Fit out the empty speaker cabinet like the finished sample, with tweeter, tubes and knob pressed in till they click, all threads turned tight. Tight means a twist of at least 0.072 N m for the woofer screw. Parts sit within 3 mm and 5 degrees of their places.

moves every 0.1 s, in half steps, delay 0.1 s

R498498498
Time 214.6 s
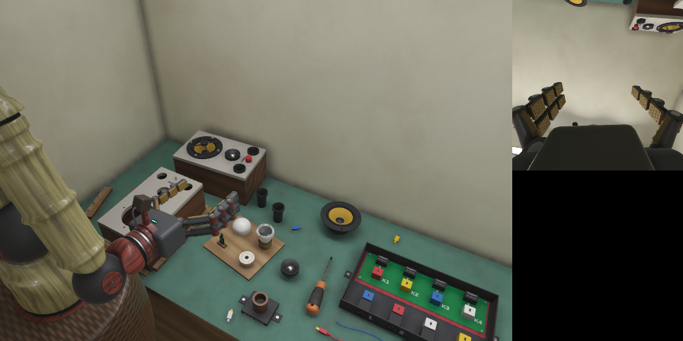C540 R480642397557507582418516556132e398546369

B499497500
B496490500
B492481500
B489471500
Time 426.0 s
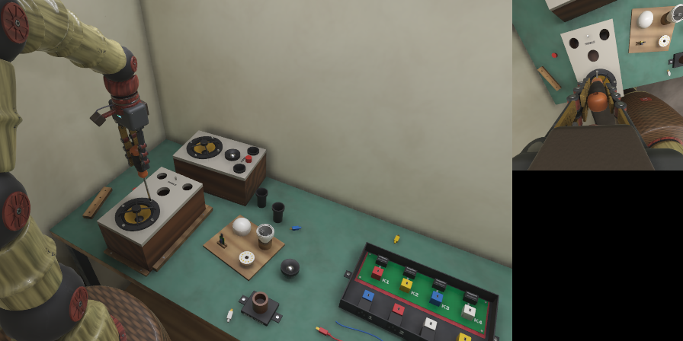C540 R425667452499600497575499434031e420542365

R500502498500536500500
R502502498500530500500
hold
hold
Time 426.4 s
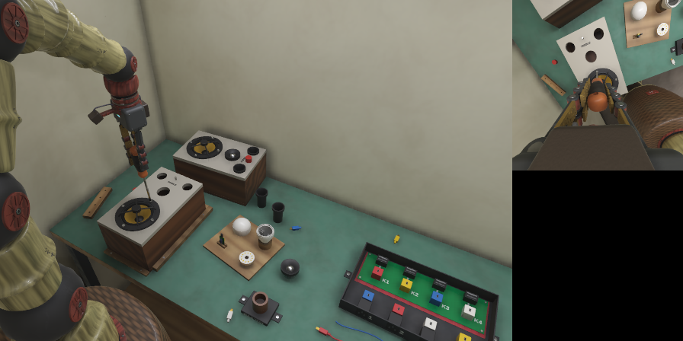C540 R425667452499600497563498422031e420542365

R500502496
R500500496
R500486496500510500500
R502468496500520500500
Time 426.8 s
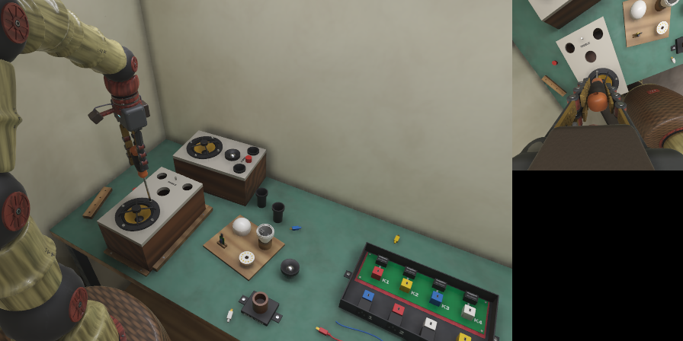C540 R425667452499600497561498421031e420542365

R506452500500538500500
R512438507502556500500
R526462511500570498500
R541484526500578498500
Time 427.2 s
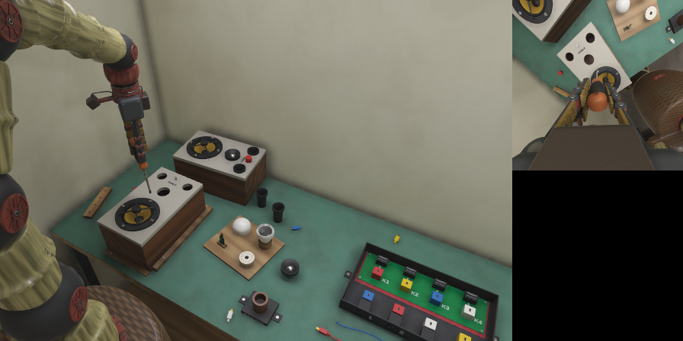C540 R428658454498600498529499404031e420540362

R550494536498584500500
R556496541500588500500
R564498539502588498500
R568500539502586498500
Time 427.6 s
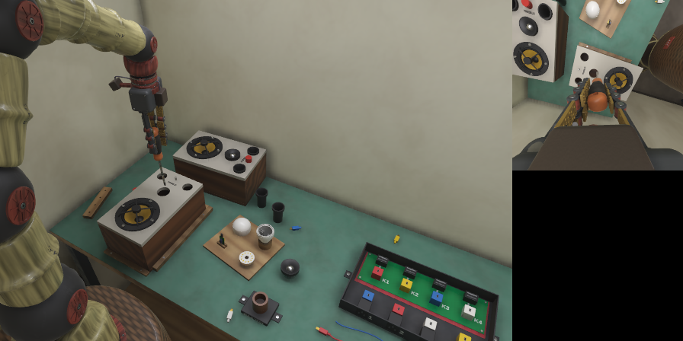C540 R437659462498600498475497403031e423542368

R561510535502574500500
R547522528502562500500
R529542517502560498500
R514560507502562498500
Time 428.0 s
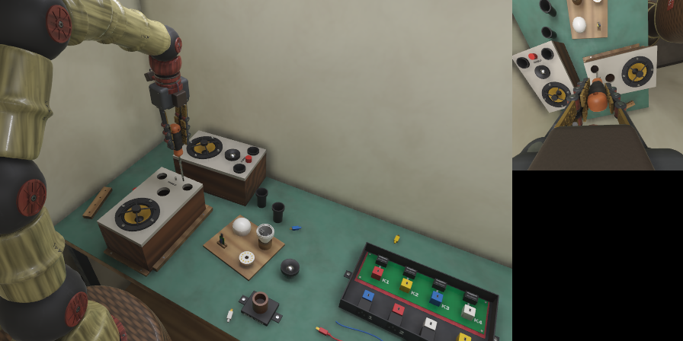C540 R449664469498600500427498432031e429546378

R504580500502562500500
R502592496502558500500
R502594494500538500500
R500588494
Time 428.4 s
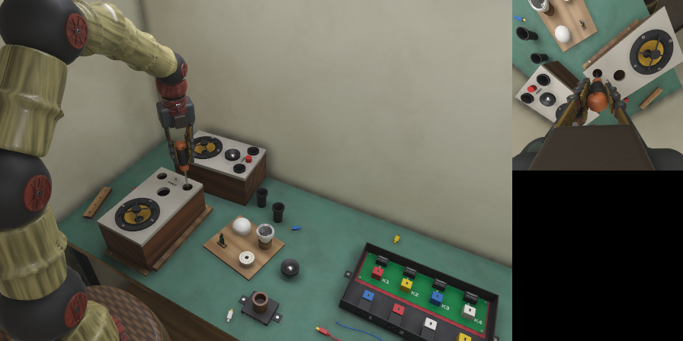C540 R450682470498600500406499465031e431552385

R500566496
R498544496
R500526496
R500522494
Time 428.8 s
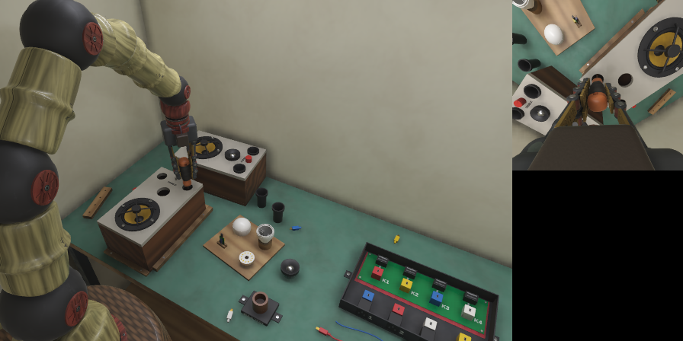C540 R450693470498600500406499465031e432556389

R500520496
R500518498
R500510498
hold
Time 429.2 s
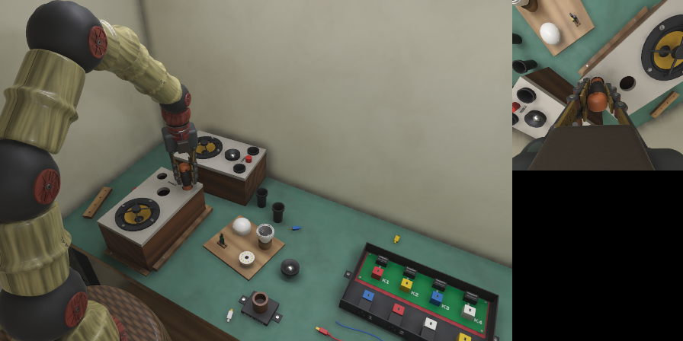C540 R450698469498600500406499465031e432558392

hold
hold
hold
R500496498502500500533
hold
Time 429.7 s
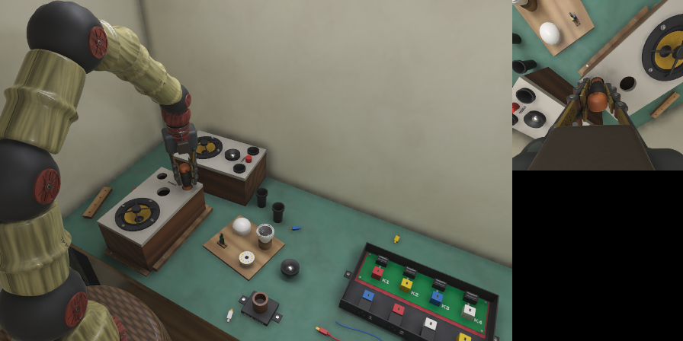C540 R450698469498600501406499465031e432558392

hold
hold
hold
hold
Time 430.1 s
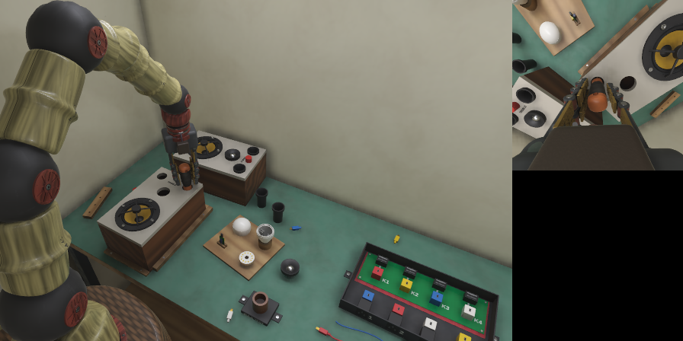C540 R450698469498600501406499465047e432558392

hold
hold
R502496496504500502500
R502494496512500505500
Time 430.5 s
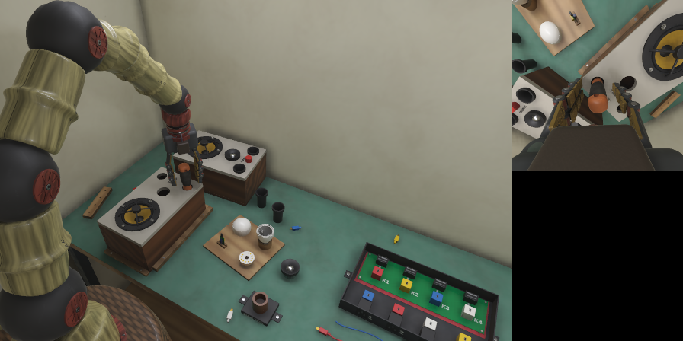C540 R450698469498600502406499465064e433558391

R500494494524500509500
R500492492534500512500
R500492492537500514500
R502490494541500516500
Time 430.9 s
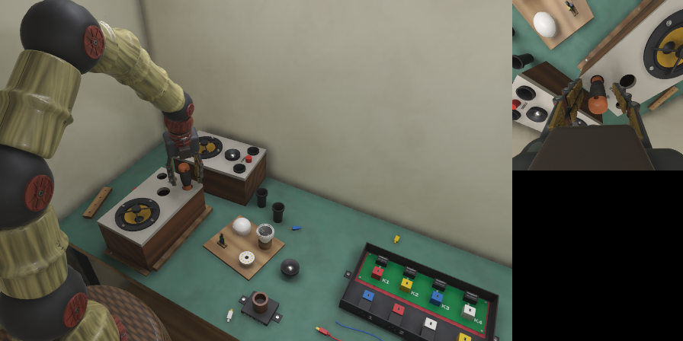C540 R450697469492598519406499465064e434554383

R504492494541500516500
R504492492543500516500
R502490492543500516500
R502490490545502516500
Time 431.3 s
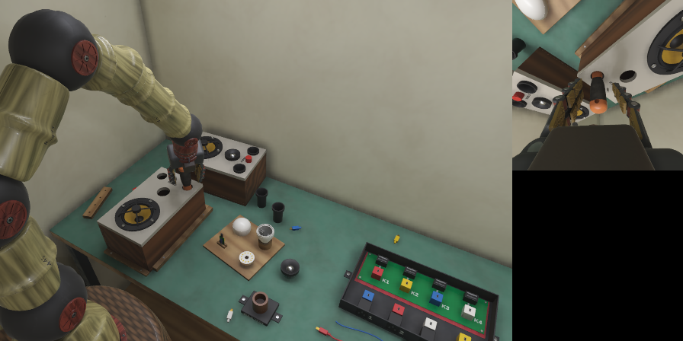C540 R450696468481587546407499465064e435559369

R504488492547502516500
R504490492549500516500
R502490494547500516500
R502490494541500516500
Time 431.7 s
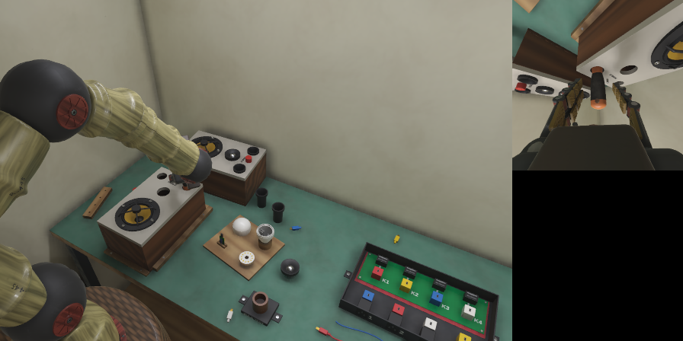C540 R451695467474568569406499465064e434569360

R504490494535500514500e518540503
R504492494530500509500e525526513
R502494494522500507500e525516519
R500494496512500505500
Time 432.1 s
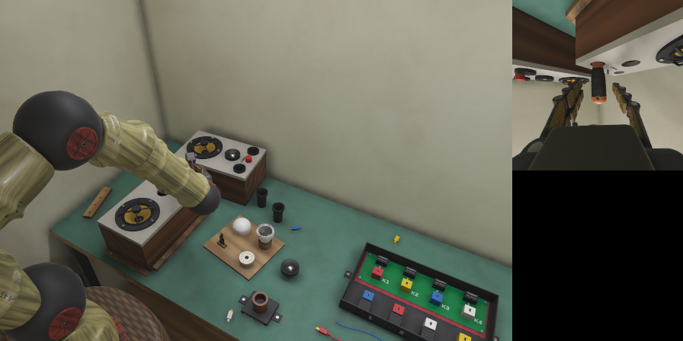C540 R452694466469544584406500465064e438578360

hold
hold
hold
hold
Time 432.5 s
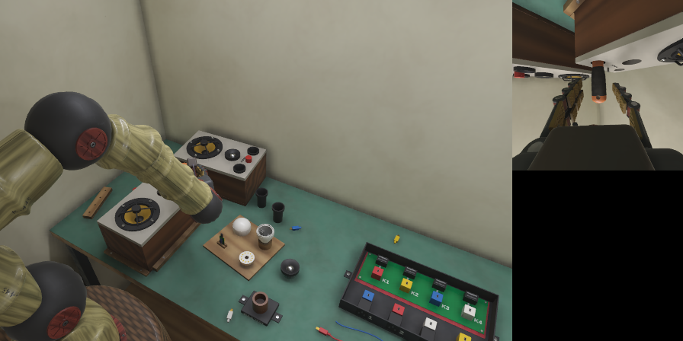C540 R451693466468541586406500465064e439578360

R500496498500500500482
R498496500
R496496502500500500460
R498498502500500500460
R500498500500500500460
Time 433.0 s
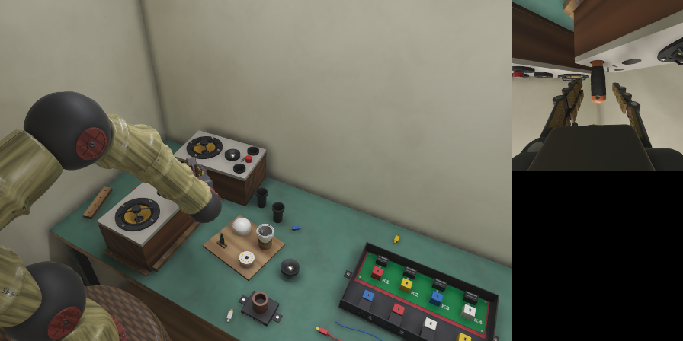C540 R451693467468541585406500465063e438578360

R500496496500500500460
R500496496502500500460
R500496496502500500460
R500496498500500500463
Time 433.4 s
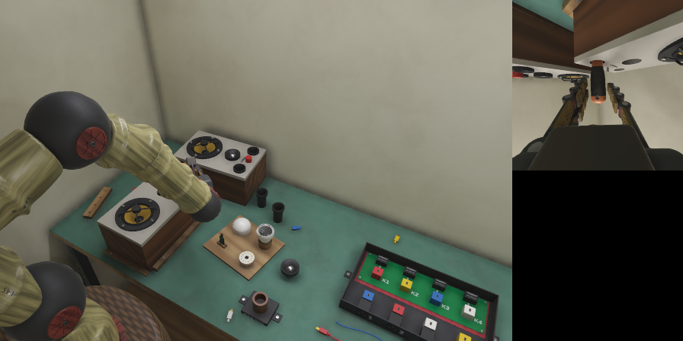C540 R451693467468541585406500465038e438578360

hold
hold
hold
hold
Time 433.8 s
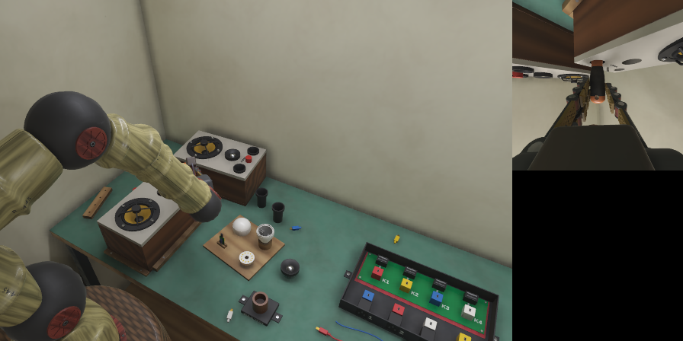C540 R451694467468541585406500465032e438578360

hold
R500478496
R500454496
R500424498
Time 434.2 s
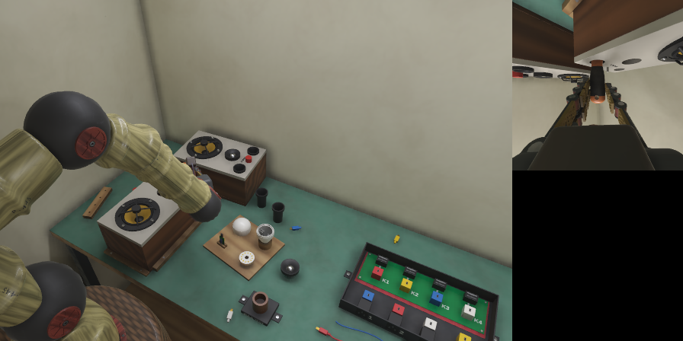C540 R451691467468541585406500465032e437576358

R500406498
R500394498
R498394498
R494408498500496498500
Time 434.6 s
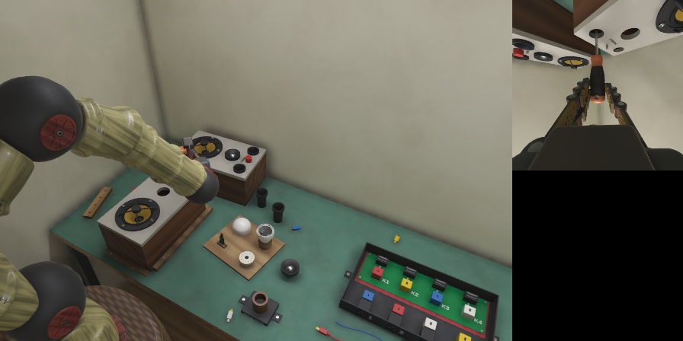C540 R451675467468541586406500465032e432567352

R490424498500492494500
R482434497501486488500
R478438495501482484500
R486448489501480482500
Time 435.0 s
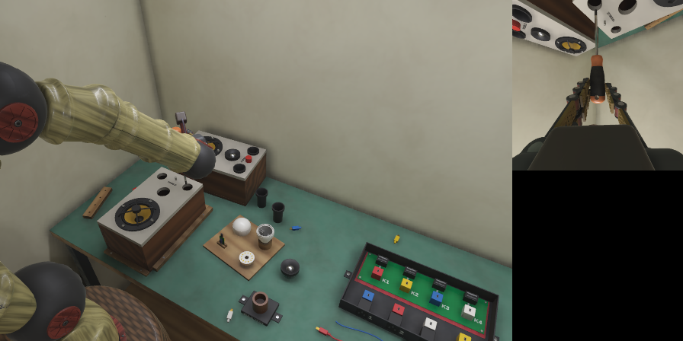C540 R448658467465543583409506459032e426558344

R501462482501480482500
R517478475499478478500
R531494467499474474500
R542508456499468470500
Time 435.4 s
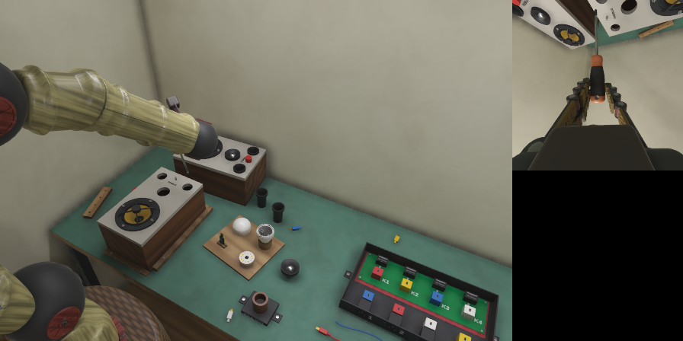C540 R448651464461548578416517448032e425556342

R550514446500464466500
R555520438498464462500
R557522434498462462500
R559526433498462462500
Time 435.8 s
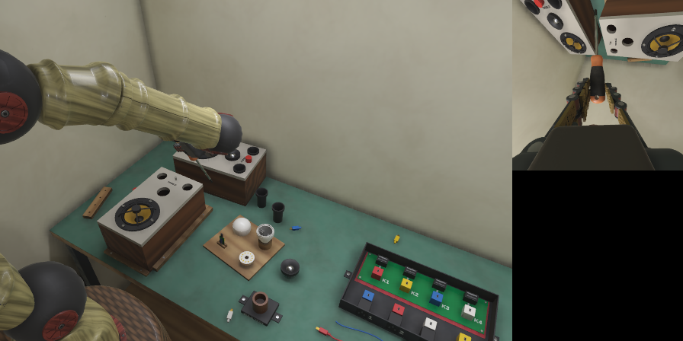C540 R459655453456560566441536428032e430555344

R565528431498462462500
R569532427498462460500
R571532425498462460500
R576534423498462462500
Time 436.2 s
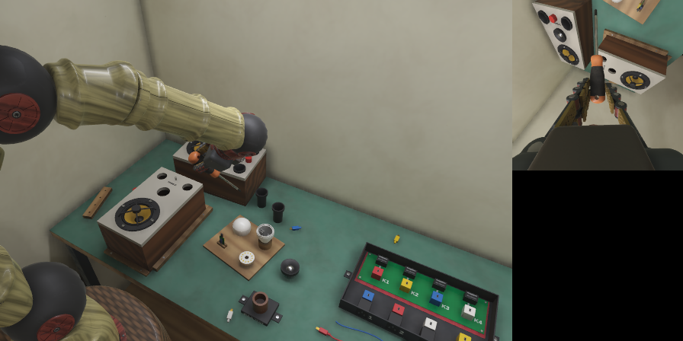C540 R472661439457573553474547415032e434556345

R578534423498462462500
R581536426498464462500
R581534428498466464500
R583534428498466466500
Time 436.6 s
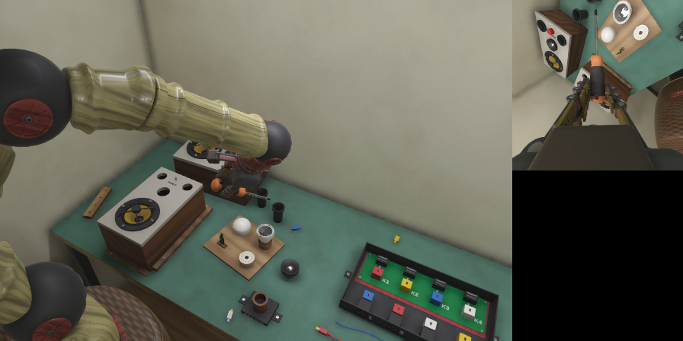C540 R487668425463582544505549413032e437557345

R583534430498468466500
R585534432498468466500e524518499
R587532434498470466500
R587532436497470468500
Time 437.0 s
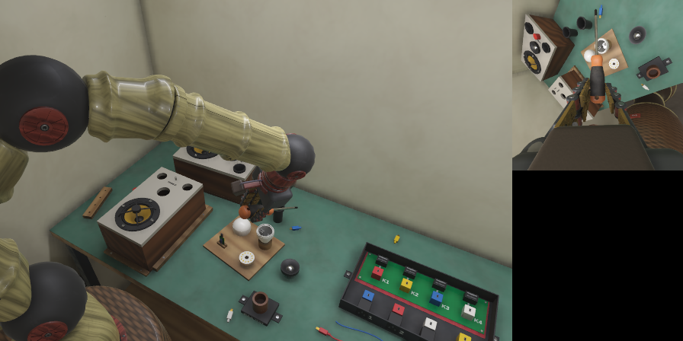C540 R504675411474590536536543417032e442559345

R585528442497472470500
R574534447499474474500
R566540455499478476500
R556546460499480476500
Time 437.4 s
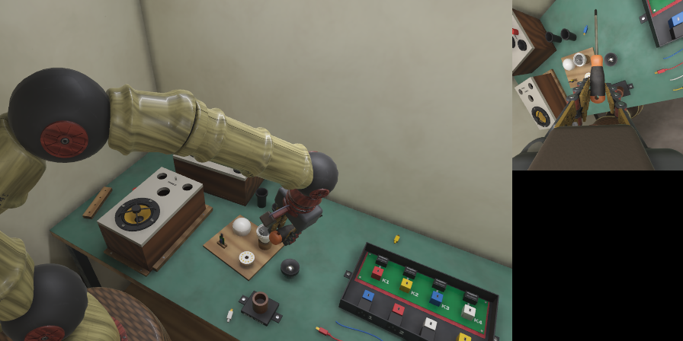C540 R521682399485594531559533427032e448562344

R548552466499480478500
R541562470499480478500
R537574474499478476500
R533588475499476472500
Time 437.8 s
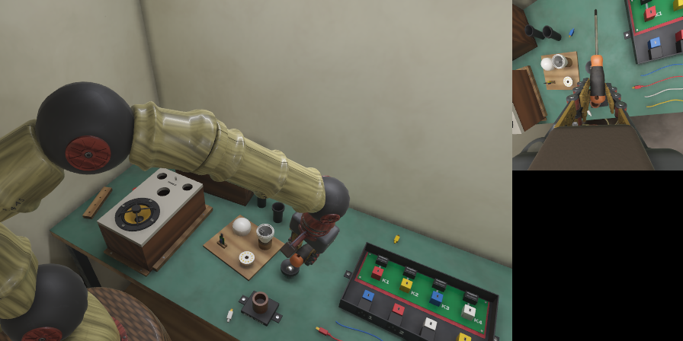C540 R532693392495596529574523437032e454567344

R529596475499474470500
R525598479499474472500
R521594483499478474500
R515588489499486482500
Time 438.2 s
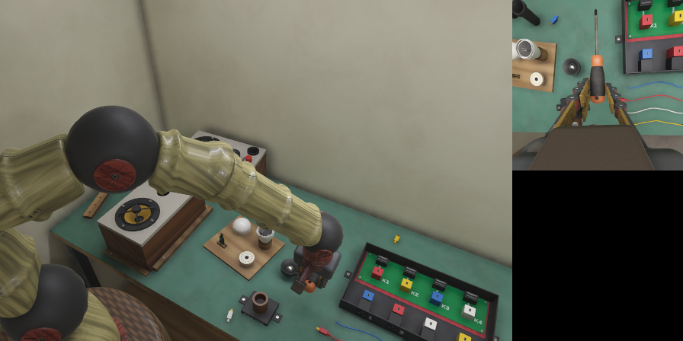C540 R540715387508595529588507453032e461578345

R506580492501492488500
R502560498500496494500
R496542500
R496518500
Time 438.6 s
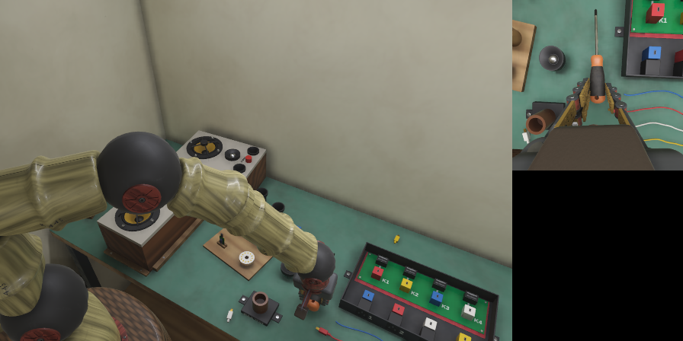C540 R542730385513595529591500458032e466587346

hold
hold
hold
hold
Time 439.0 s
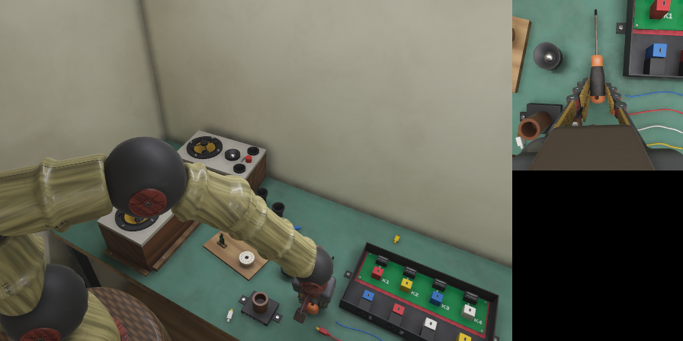C540 R541732385513595529591500458032e466587346

hold
R496496502
R494496502
hold
hold
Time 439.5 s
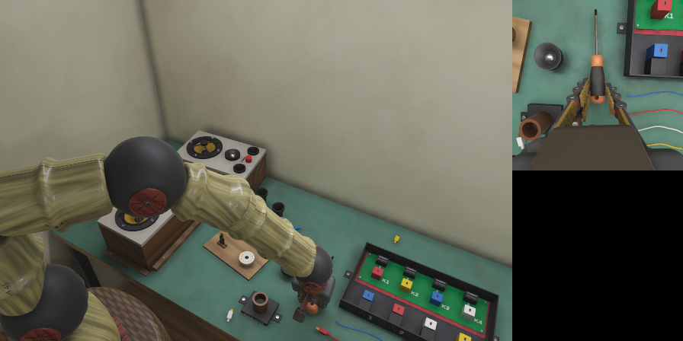C540 R541732386513595529591500458032e466587346

hold
R498498500
R498502500
R498506500
R496506500e512504505
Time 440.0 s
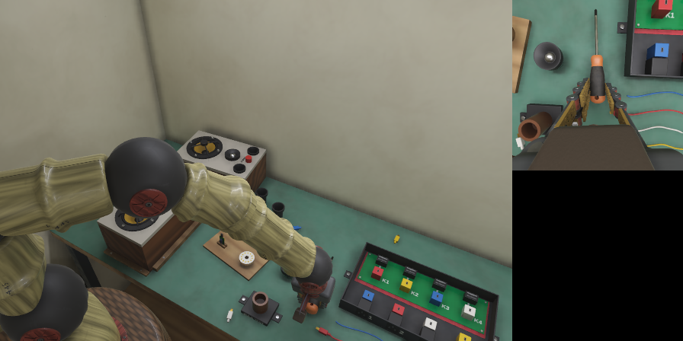C540 R541733386513595529591500458032e466588346

R498496500e504502502
hold
hold
hold
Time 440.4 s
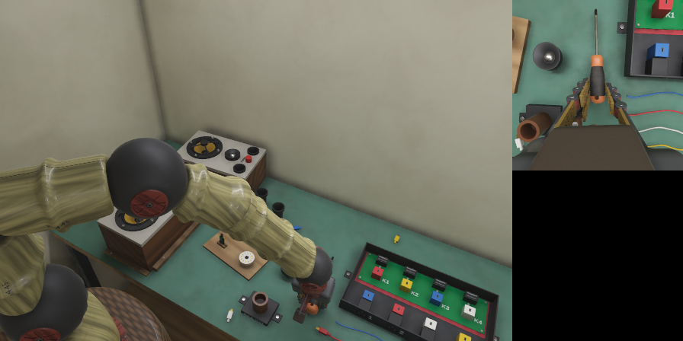C540 R541733386513595529591500458032e466588346

hold
hold
R496496498500500500520
hold
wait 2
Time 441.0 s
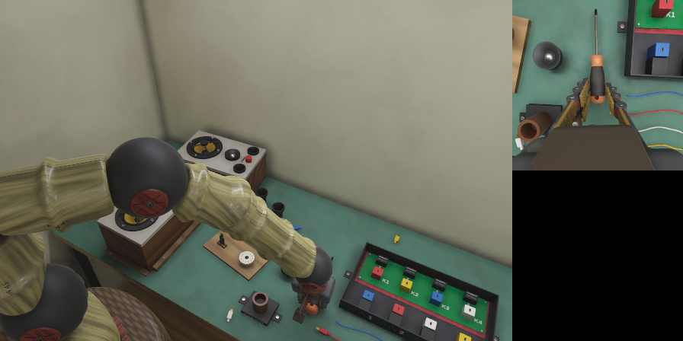C540 R541733386513595529591500458032e466588346

hold
hold
hold
hold
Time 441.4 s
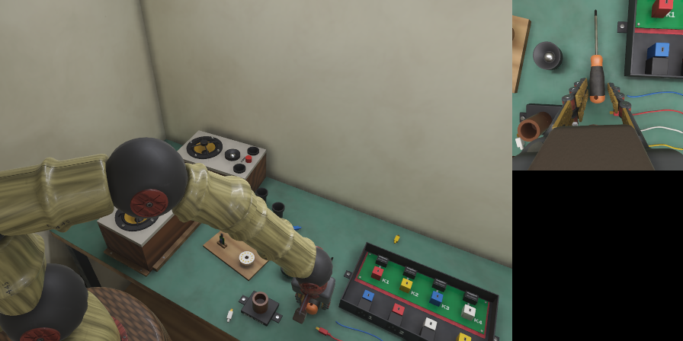C540 R541733386513595529591500458047e466588346

hold
R494486496
R492470492
R492462490
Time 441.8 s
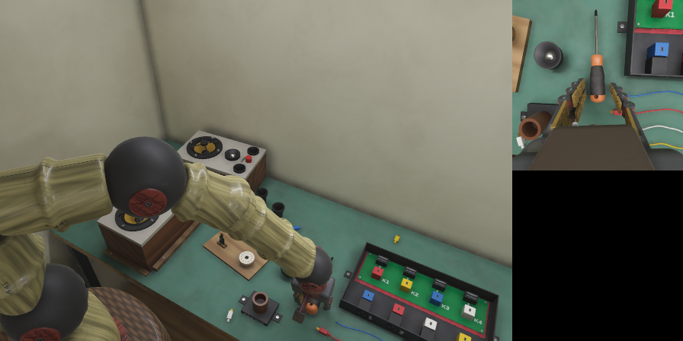C540 R541732385513595529591500458052e466587346

R492466490
R496480494
R498490498
hold
